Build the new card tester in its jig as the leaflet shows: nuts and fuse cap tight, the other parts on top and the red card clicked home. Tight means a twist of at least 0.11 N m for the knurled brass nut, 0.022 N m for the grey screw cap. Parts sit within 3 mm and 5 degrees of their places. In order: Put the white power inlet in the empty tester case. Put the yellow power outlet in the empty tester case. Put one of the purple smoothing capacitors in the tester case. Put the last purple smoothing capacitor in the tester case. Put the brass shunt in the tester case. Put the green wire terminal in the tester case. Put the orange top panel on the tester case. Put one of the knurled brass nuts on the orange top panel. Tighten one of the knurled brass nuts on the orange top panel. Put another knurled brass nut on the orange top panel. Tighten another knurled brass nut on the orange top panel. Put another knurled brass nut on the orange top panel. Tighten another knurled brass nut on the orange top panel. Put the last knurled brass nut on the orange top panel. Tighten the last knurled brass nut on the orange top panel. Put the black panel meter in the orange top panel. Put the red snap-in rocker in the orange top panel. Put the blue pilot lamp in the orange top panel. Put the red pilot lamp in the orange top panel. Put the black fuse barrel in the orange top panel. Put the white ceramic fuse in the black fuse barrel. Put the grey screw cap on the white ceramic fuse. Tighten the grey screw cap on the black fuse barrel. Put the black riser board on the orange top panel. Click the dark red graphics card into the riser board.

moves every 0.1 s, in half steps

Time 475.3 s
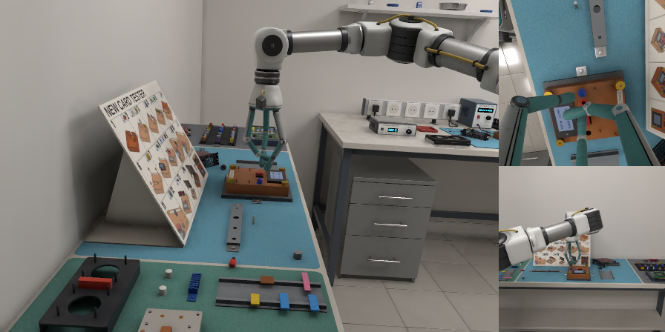C518 R511577496500600500422500563027t500483699i479487680m485509699e598495516

Ri494497494
Ri495497495m495503500
Ri494497494
Ri497498495
Ri498499496
Ri498499496
Ri498499496
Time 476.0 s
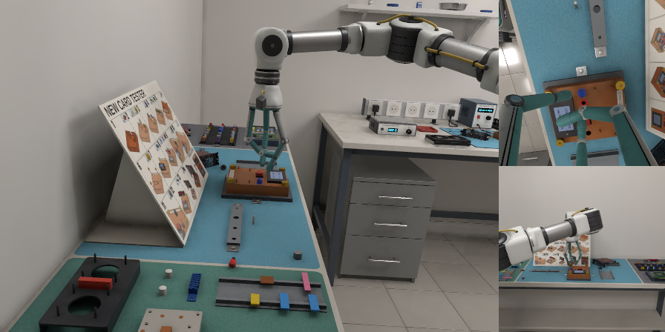C518 R511577496500600500422500563043t500476699i470483668m479512700e598495516

Ri498499496
Ri499499496
Ri499499496
Ri499499496
Ri499500496
Ri499500496
Rt500493500i499500497m494503500
Ri499499496
Ri499499496m495503500
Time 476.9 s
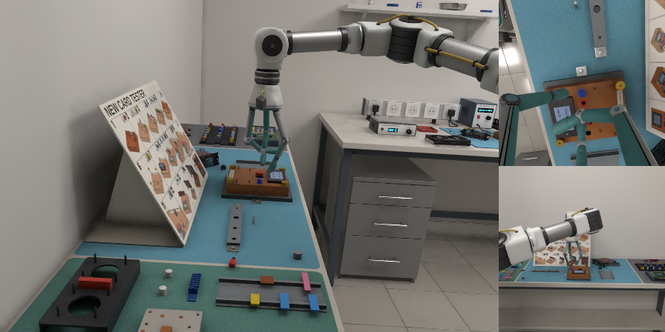C518 R511577496500600500422500563053t500469699i467481658m474515700e598495516

Ri499499496
Ri499499496
Ri499500496
Ri499500496
Ri499500496
Ri499499496
Ri499499496
Ri499500496
Ri500500496
Ri500500496
Ri500500496
Rt500506500i500500496m506497500
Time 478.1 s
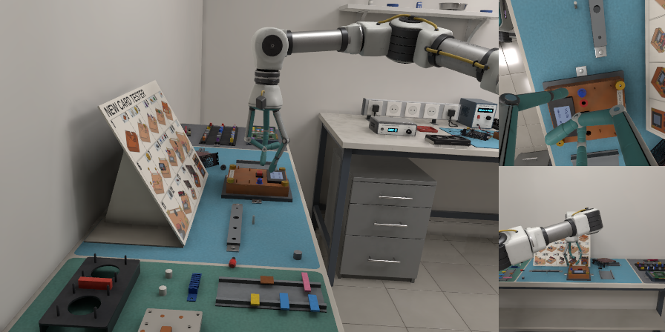C518 R511577496500600500422500563056t500469699i464479643m473516700e598495516

Rt500506501
Rt500506500m506497500
Rt500507500m506496500
Rt500507500m506496500
Rt500506500
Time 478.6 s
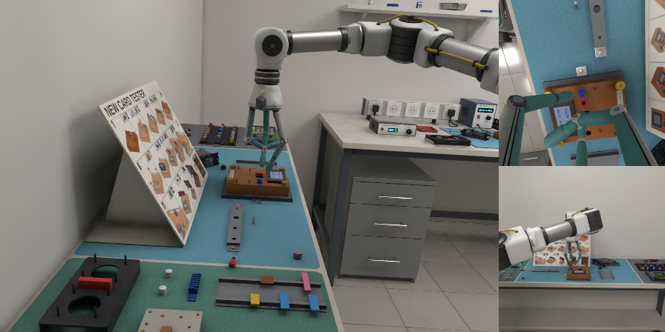C518 R511577496500600500422500563044t500478700i464479640m481511700e598495516

hold
hold
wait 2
R501482489502498501500
R499468477504494500500
R496468451511486501500
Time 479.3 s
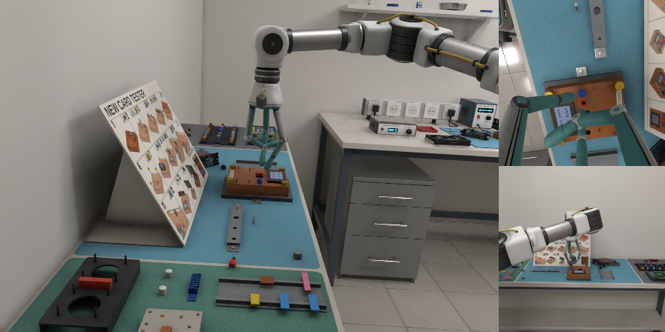C518 R511575495500600501421499562038t500482700i464479640m484509700e598495516

R493482422516478499500
R489502388524468497500
R485512364530460495500e417470425
R483518347533454493500
R484518340534452491500
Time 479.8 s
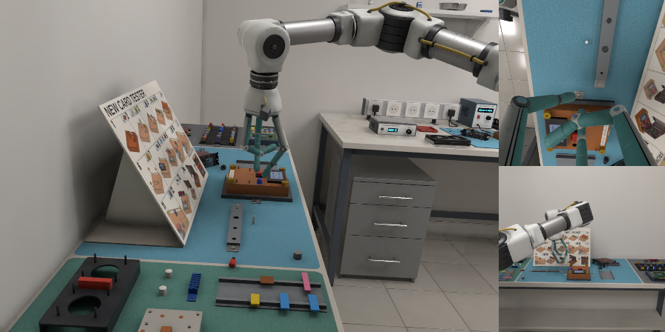C518 R508575473500598518409492541038t500482700i464479640m484509700e584488504

R484520340535454489500
R484522340536454487500
R483522342534456486500e404500342
R483520342533456484500e414504327
R485520343533456479500e424518316
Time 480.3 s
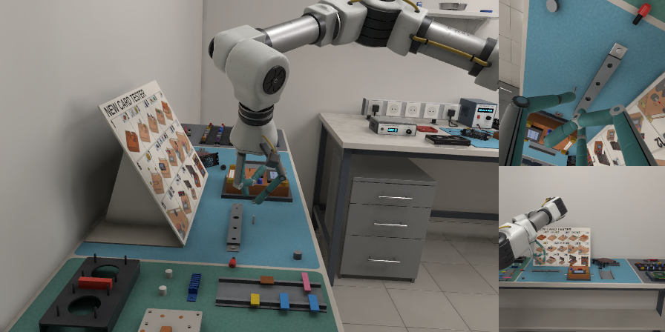C518 R504579441499590543400496506038t500482700i464479640m485509700e563486472

R484522340534458477500
R483522342535458476500
R486524346534462475500
R487522365530466477500
R489520386525472482500
